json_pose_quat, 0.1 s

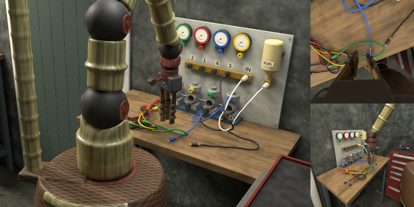R 485 -117 86, 2 -2 -100, -70 -72 0, 27. Base. Camera -915 -298 746, 91 15 -39, 18 -98 3
{"arm": {"position": [0.485, -0.117, 0.086], "rotation": [0.006, 0.926, -0.376, 0.014], "gripper": 0.027}, "base": [0.000, 0.000, 0.000]}

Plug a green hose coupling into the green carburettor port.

{"arm": {"position": [0.495, -0.106, 0.087], "rotation": [0.002, 0.980, -0.197, 0.018]}}
